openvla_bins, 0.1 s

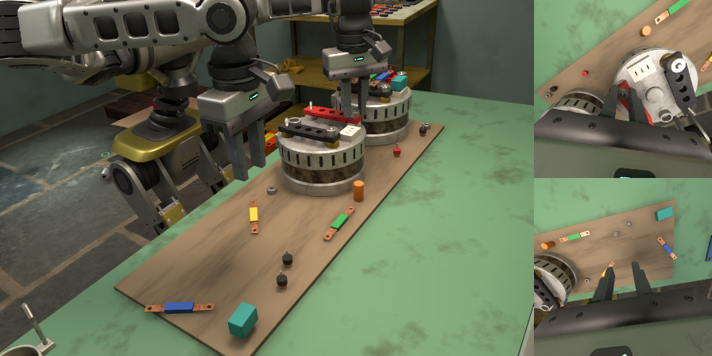R -25 -19 629, 10 85 52, -58 47 -66, 31. L 172 -134 864, 10 85 52, -98 17 -8, 19. Base. Camera 1338, -10 -85 -52

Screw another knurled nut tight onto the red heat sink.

128 128 128 128 128 128 72 128 127 128 128 128 128 30 128 128 128
